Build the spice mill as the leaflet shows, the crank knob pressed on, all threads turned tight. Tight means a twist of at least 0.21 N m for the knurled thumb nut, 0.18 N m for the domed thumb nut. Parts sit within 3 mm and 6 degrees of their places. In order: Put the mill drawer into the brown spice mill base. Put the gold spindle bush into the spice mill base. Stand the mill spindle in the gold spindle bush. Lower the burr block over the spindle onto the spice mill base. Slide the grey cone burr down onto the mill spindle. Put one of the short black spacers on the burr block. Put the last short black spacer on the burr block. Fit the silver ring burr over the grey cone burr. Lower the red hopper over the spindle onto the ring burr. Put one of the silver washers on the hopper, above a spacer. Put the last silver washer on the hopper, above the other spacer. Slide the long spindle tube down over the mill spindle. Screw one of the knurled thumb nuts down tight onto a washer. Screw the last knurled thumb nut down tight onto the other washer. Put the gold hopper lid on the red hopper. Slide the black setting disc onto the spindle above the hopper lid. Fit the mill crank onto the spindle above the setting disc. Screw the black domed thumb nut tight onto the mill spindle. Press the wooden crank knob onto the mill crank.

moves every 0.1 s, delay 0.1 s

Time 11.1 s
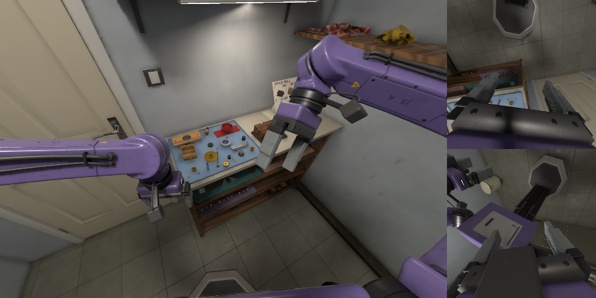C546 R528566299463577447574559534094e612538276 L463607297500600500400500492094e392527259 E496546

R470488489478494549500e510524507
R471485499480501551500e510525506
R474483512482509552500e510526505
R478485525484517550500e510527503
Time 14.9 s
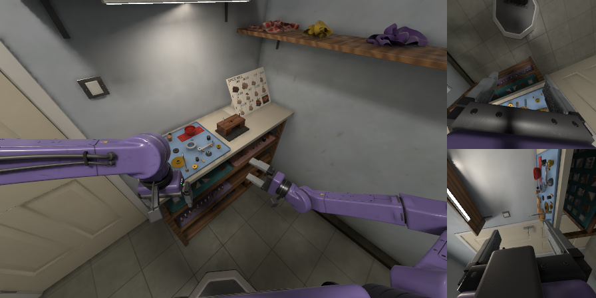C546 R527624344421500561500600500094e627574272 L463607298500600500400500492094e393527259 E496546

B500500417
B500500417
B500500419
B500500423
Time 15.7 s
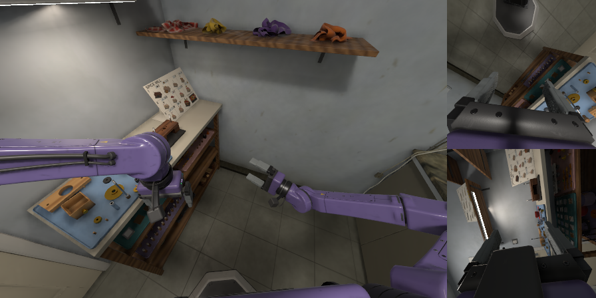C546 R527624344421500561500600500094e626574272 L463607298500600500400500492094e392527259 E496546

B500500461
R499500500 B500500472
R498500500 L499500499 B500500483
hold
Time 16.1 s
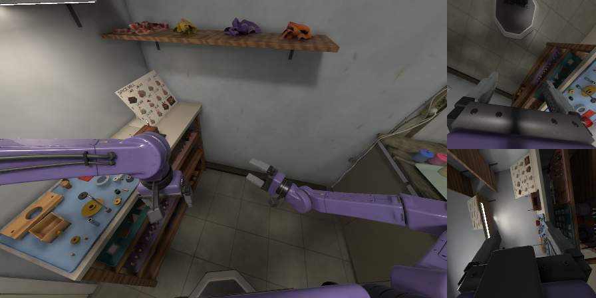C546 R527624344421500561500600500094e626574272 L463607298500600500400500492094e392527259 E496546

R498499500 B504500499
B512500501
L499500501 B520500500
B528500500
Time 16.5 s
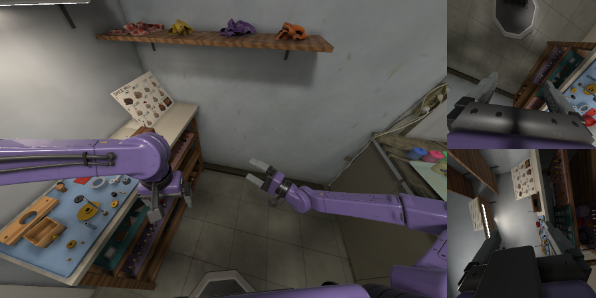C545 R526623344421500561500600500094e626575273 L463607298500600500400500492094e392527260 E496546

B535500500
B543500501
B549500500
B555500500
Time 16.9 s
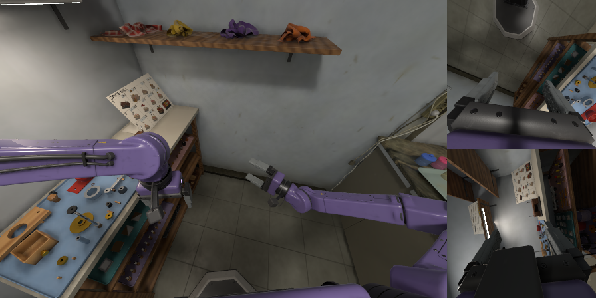C546 R526623344421500561500600500094e626575272 L462607297500600500400500492094e392527259 E496546

B560500500
B565500501
B568500500
B571500500
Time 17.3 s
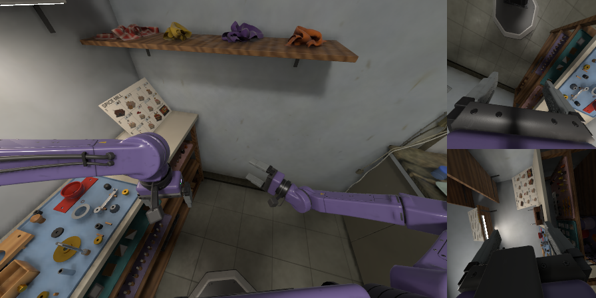C546 R526623344421500561500600500094e626575272 L462607297500600500400500492094e392527259 E496546

B573500500
B575500500
B575500500
B574500500
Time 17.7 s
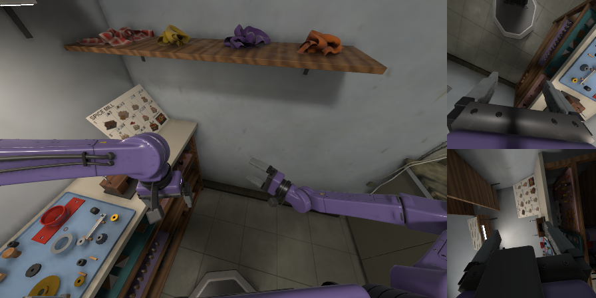C546 R526623344421500561500600500094e626574272 L462607297500600500400500492094e392527259 E496546

B572500501
B570500500
B567500500
B563500500
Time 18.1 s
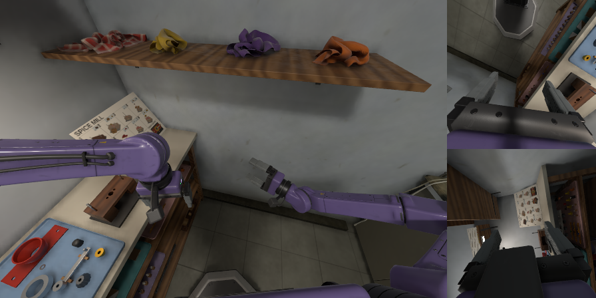C546 R526624344421500561500600500094e626574272 L462607297500600500400500492094e392527258 E496546

B558500501
B553500500
B546500500
B539500500
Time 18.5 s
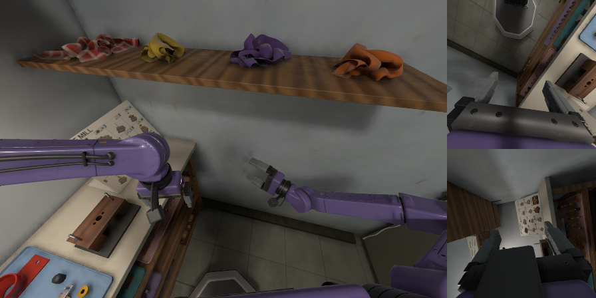C546 R526624343421500561500600500094e626574271 L462607297500600500400500492094e392527258 E496546

B532500500
B525500500
B517500500
B509500500
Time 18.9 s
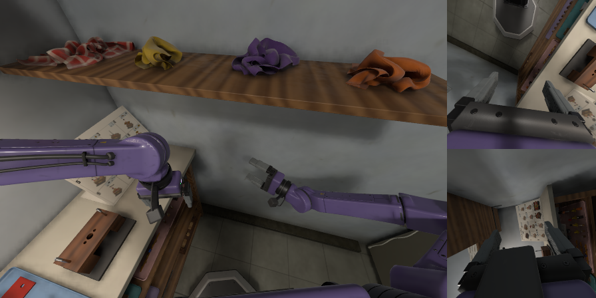C546 R526624343421500561500600500094e627574271 L462607297500600500400500492094e392527258 E496546

R500499498 B502500503
B499500511
B499500522
B500500534
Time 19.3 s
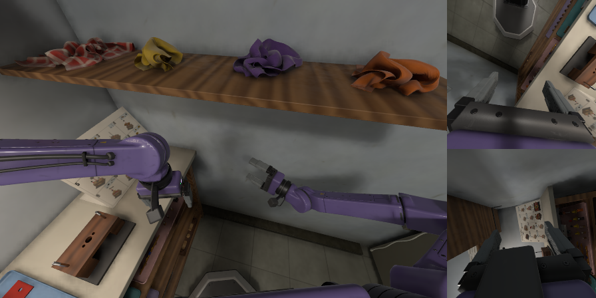C546 R526624344421500561500600500094e626574272 L462607297500600500400500492094e392527259 E496546

R498501502 B501500545
B501500555
R498500500 L499500500 B500500562
B499500569
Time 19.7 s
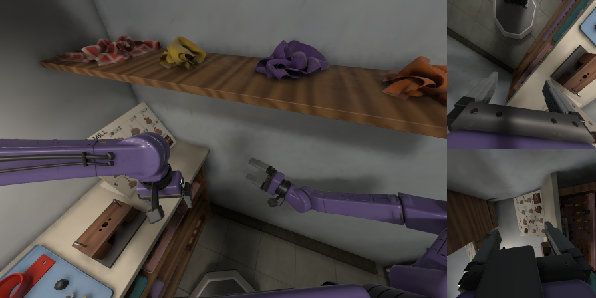C546 R526624344421500561500600500094e625574275 L462607297500600500400500492094e391527256 E496546

L499499498 B500500575
R499499499 B500500579
R499500501500499500500 B500500582
B500500583
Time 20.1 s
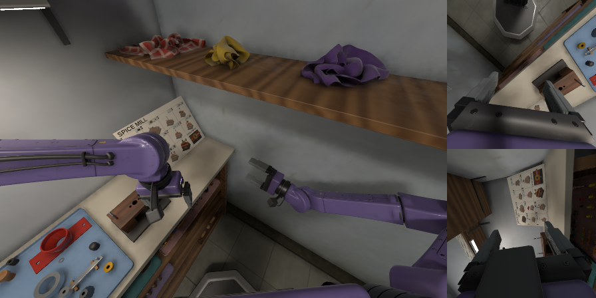C546 R526623344421500561500600500094e626575273 L462607297500600500400500492094e392527259 E496546

B500500582
B500500579
L500500499 B500500576
B500500571
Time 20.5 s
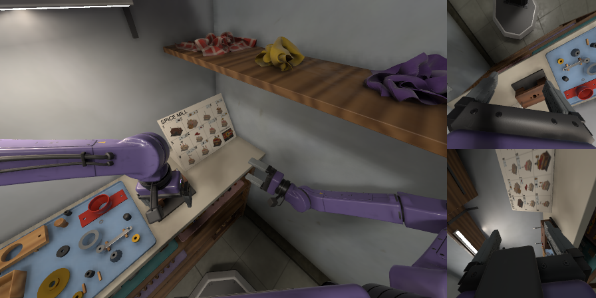C546 R526624344420500560500600500094e626574273 L462607297500600500400500492094e392527258 E496546

B500500564
B500500555
R501500499 B500500545
B500500535
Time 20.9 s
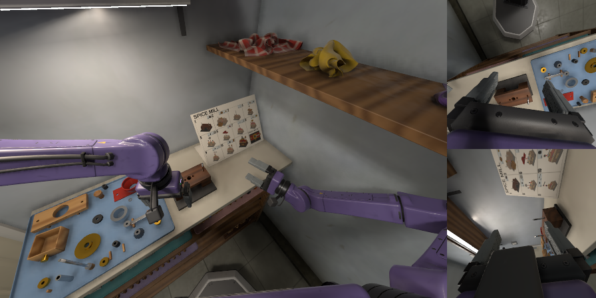C546 R526624344420500560500600500094e626574273 L462607297500600500400500492094e392527258 E496546

R502500499 L501500500 B500500525
R502500500500501500500 B500500514
R502500500 L502500501
hold
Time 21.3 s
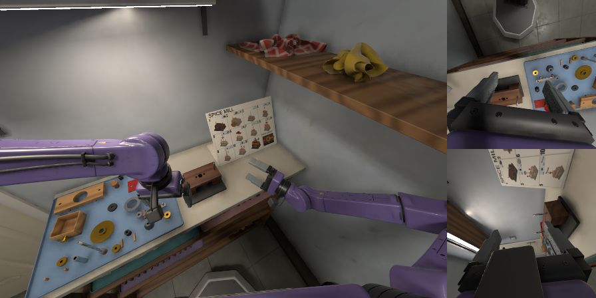C546 R526624344420500560500600500094e626574272 L462607297500600500400500492094e392527259 E496546

hold
hold
hold
hold
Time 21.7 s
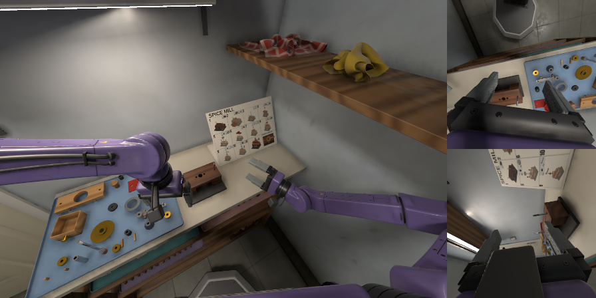C546 R526624344421500561500600500094e626574272 L463607297500600500400500492094e392527259 E496546

E508502
E532509
E565518
E599528
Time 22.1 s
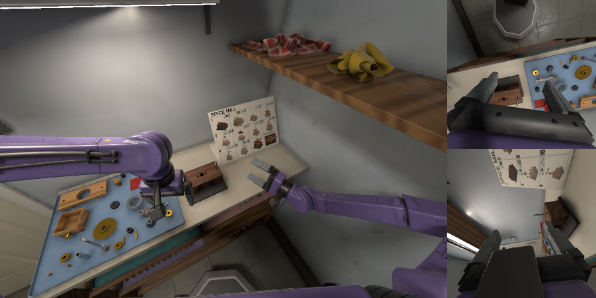C546 R530623343423500563500600500094e628574268 L465607299500600500400500495094e393527263 E498546

E621534
E627535
E613532
E583523
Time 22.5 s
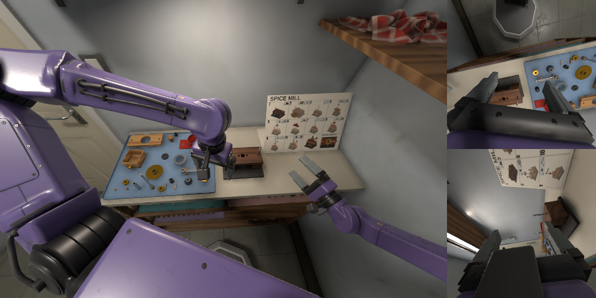C553 R576621321458500591500600500094e632572211 L498604309500600500408500539094e418524307 E523553

hold
hold
hold
hold
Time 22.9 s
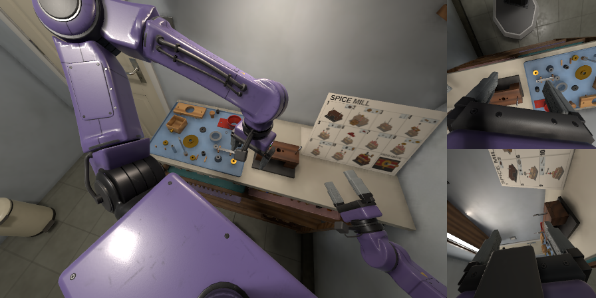C558 R598619297485500599500600500094e621570177 L520603308500600500422500563094e443523329 E539558

hold
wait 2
L494503505
L486506511500499500500
L472513522500497500500
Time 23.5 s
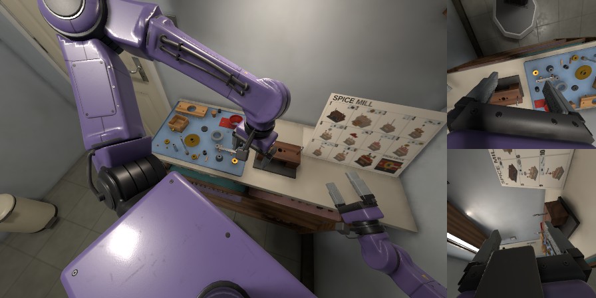C558 R599619297485500599500600500094e621570176 L521603308500600500423500564094e443523329 E540558

L460518531500496500500e452532507
L451524538500496500500e439548507
L446526541500496500500e433572506
L445528543500496500500e432594499
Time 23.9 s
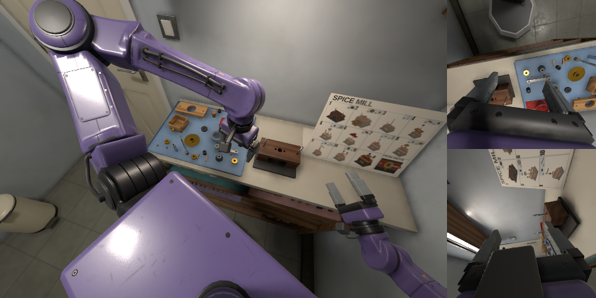C558 R599620297485500599500600500094e621570176 L509609317500600500421500561094e428533331 E540558

L445528543500495501487e437608488
L444529543501495501500e446611472
L444529543501495501486
L443529544501495501500
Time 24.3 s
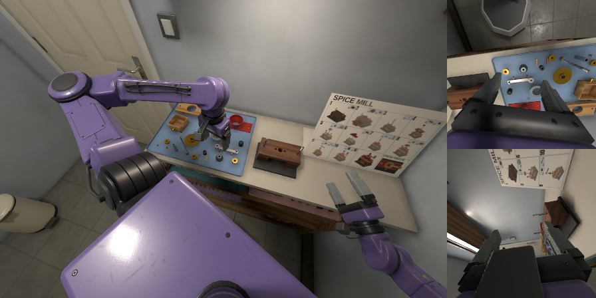C558 R599619297485500599500600500094e621570175 L491617332501600499418502557081e406567328 E540558

L442529544501495502485
L442529544501495502500e487553454
L442528545501495502486e494544460
L442528545501495502500e500538467
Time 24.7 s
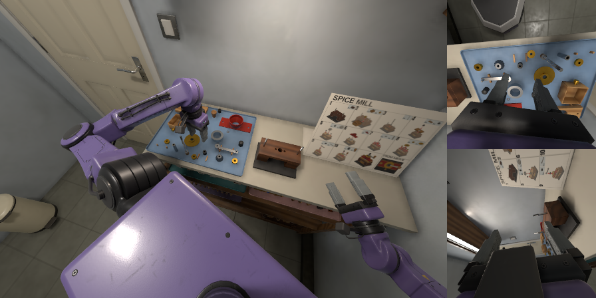C558 R599619297485500599500600500094e621570176 L472627347501600499415502552051e398593312 E540558

L442529544501495502494e502529474
L443529544501495501500e502520481
L443528544501495501500e502512488
L444527543501495501500e505511495
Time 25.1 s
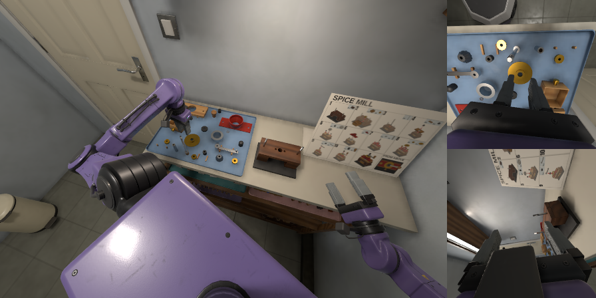C558 R599619297485500599500600500094e621570176 L452637361501600499412501547032e398605302 E540558

L448525540501496501500e504507500
L458520532500496501500e502501503
L470514523e500498504
L483507514e500498503
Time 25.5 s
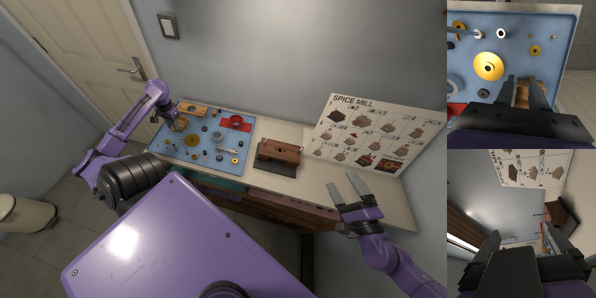C558 R599619297485500599500600500094e621570176 L435646374501600499409501543032e399607301 E540558

L492503507e500500501
L497500503
L499499501501500500500
hold
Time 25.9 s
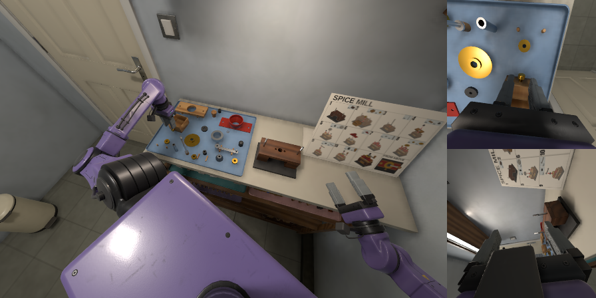C558 R599619297485500599500600500094e621570176 L431648378500600499409500541032e399606302 E540558

hold
hold
L500504500
L499509499
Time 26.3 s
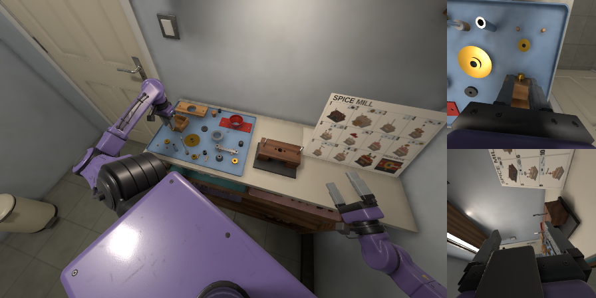C558 R599619297485500599500600500094e621570176 L431648378500600500409500542032e399607302 E540558

L499517499500499500500
L499523499
L500525499
L500523500e499500497
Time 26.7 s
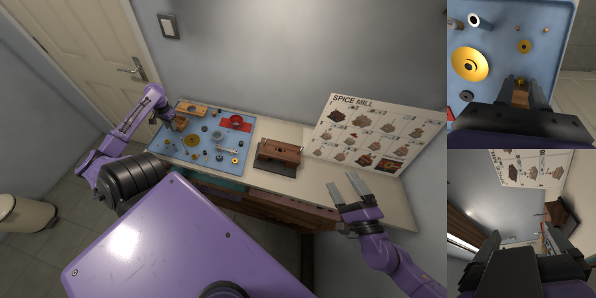C558 R599619297485500599500600500094e621570176 L430654378500600500409500541032e400608301 E540558

L500516499
L499510500
hold
L500502500500500500468
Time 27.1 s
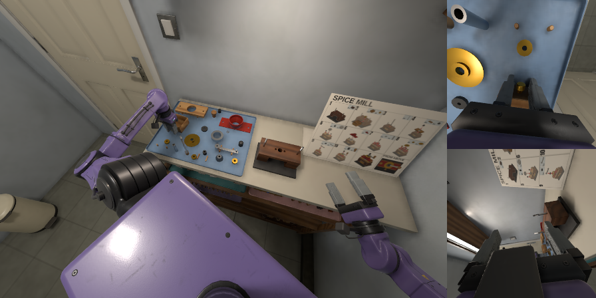C558 R599619297485500599500600500094e621570176 L430659378500600500409500541032e399609300 E540558

hold
hold
hold
L500498500
L500493500
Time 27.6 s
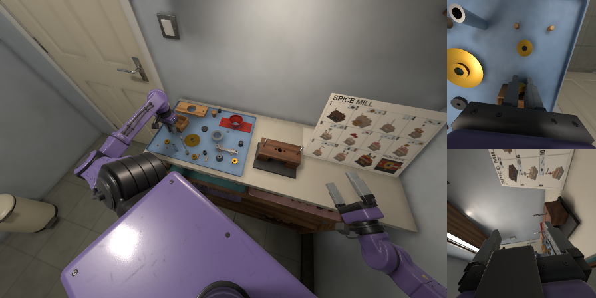C558 R599619297485500599500600500094e621570176 L430660378500600500409500541016e400609300 E540558

L501485499
L506475496
L514468491e494488503
L529470482500499500500e494488502
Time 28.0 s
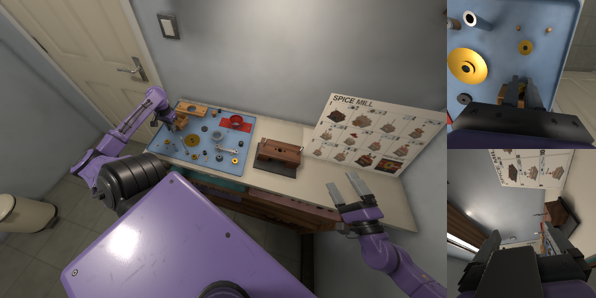C558 R599619297485500599500600500094e621570176 L431654377500600500409500541016e398606300 E540558

L544477474e495488504
L556485466500498500500e496487507
L563490462499498500500e497485512
L566491459499498499500e500482518
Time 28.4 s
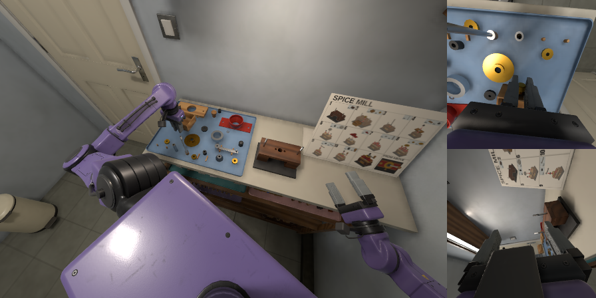C558 R599619297485500599500600500094e621570176 L446646369499600501408499539016e396602301 E540558

L567492458499498499500e503478526
L568492458e507471535
L567493459500498499500e513461544
L562493462500498499500e519447549
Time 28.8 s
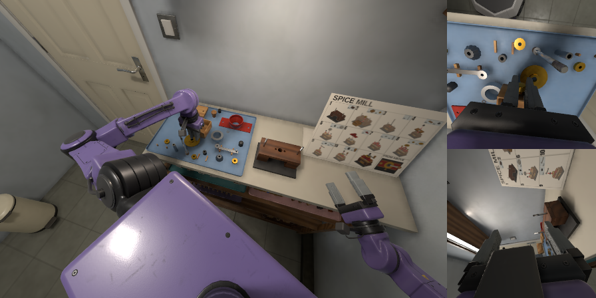C558 R599619297485500599500600500094e621570176 L469643355499600500407499537016e397595310 E540558

L555493466e527427552
L552493468499498499500e541406551
L553493468500498499500
L559493465500498499500
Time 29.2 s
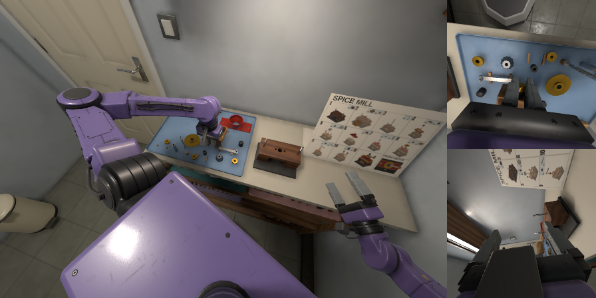C558 R599619297485500599500600500094e621570176 L488641343499600500406499535016e406571327 E540558

L564493462500498499500e584436530
L568493459499498498500e586454521
L569493458499498498500e586467513
L569492458499498498500e584475505
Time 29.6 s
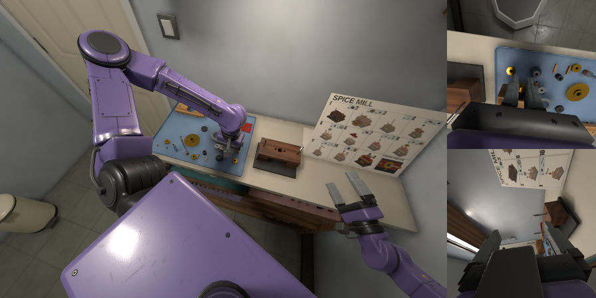C558 R599620297486500599500600500094e621570176 L509639331499600501406498533016e433545340 E540558

L568492458e582481498
L569492458499498498500e578487491
L569492458e575492486
L567493459500498498500e570497482
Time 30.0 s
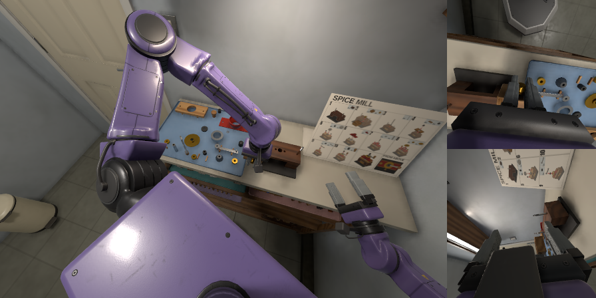C558 R599619297485500599500600500094e621570176 L532637317499600500405499531016e462537340 E540558

L560498463500498499500e562502481
L550506470e553508482
L534520480e539514488
L520531490e528518494
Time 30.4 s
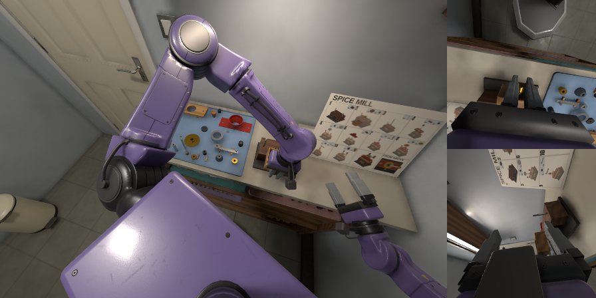C558 R599620297485500599500600500094e621570176 L551637305499600500404499529016e484537334 E540558

L508538497e520521499
L503539501e516521500
L501532501e512517500
L501522501e508512500
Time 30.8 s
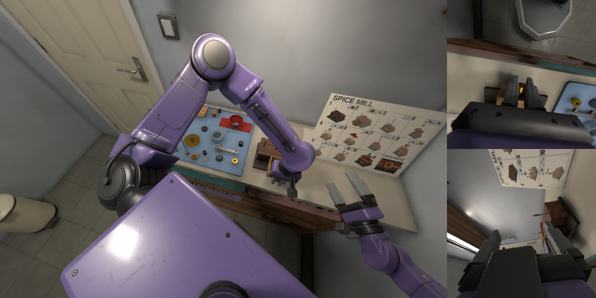C558 R599619297485500599500600500094e621570176 L554649303499600499404499529016e493544333 E540558

L501511500
L500505500
hold
hold
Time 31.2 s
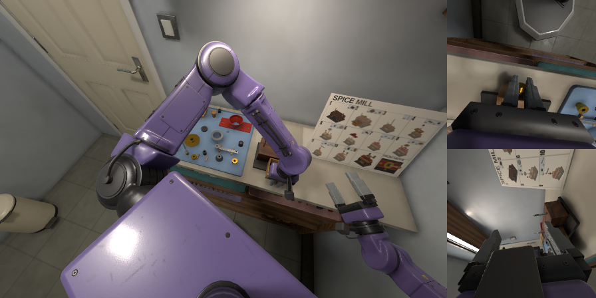C558 R599620297485500599500600500094e621570176 L555654303500600500404500529016e495547333 E540558

hold
L500502500500499500500
L500504500
L500506501499498500500
L500507502
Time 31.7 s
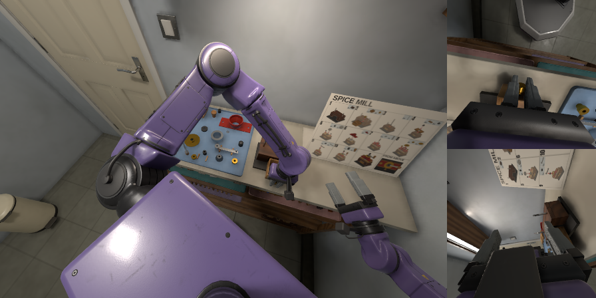C558 R599620297485500599500600500094e621570176 L555655303500600500404500528016e495548333 E540558

L500506503
L501504505
L502502506
L502501507
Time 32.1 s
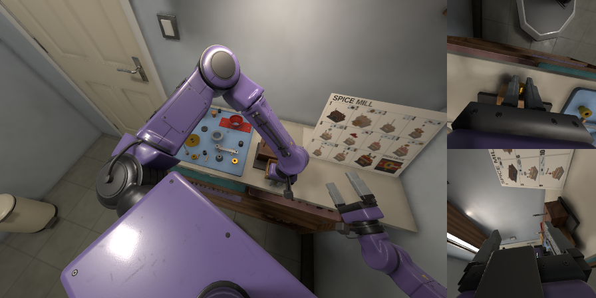C558 R599619297485500599500600500094e621570176 L555657305500600499404500527016e496550333 E540558

L502500507
L501500506
hold
hold
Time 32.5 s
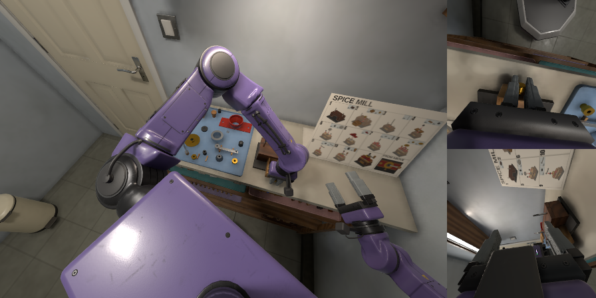C558 R599620297485500599500600500094e621570176 L556657306500600499404500527016e495550333 E540558

hold
hold
L501500504
L503500510
L506500519e494507506
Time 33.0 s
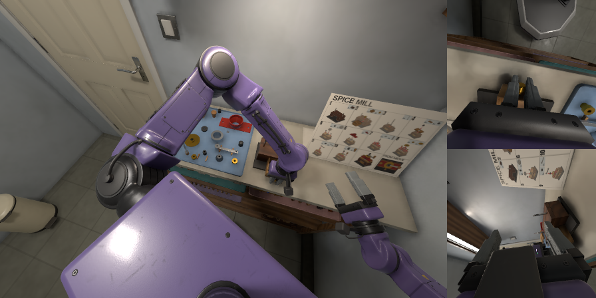C558 R599619297485500599500600500094e621570176 L556657307500600499404500527016e495550334 E540558

L508500527e492510508
L510500532
L510500534
L509500531
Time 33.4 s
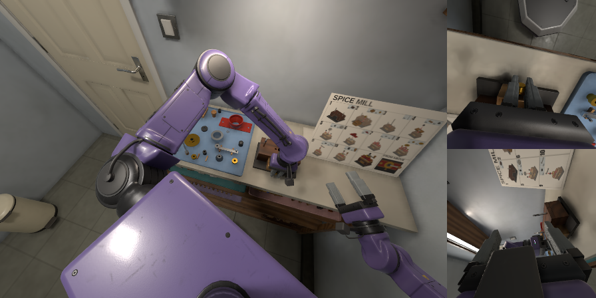C558 R599619297485500599500600500094e621570176 L558657316500600499404500527016e493553336 E540558

L507499526
L505499518
L503499510
L502500504
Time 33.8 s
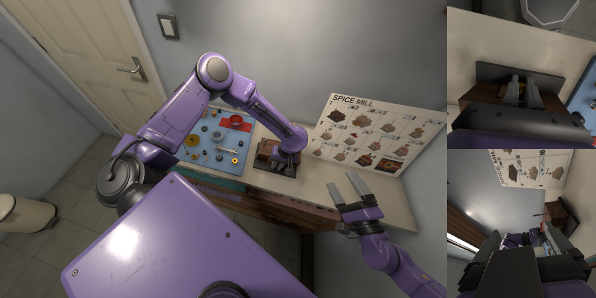C558 R599619297485500599500600500094e621570176 L561657324500600498404500527016e492555337 E540558

hold
hold
hold
L500500501500500499514
hold
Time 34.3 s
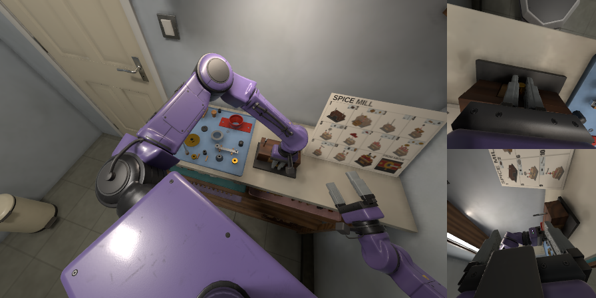C558 R599619297485500599500600500094e621570176 L561657325500600499404500527016e492555337 E540558

hold
hold
L500499500
L500493500
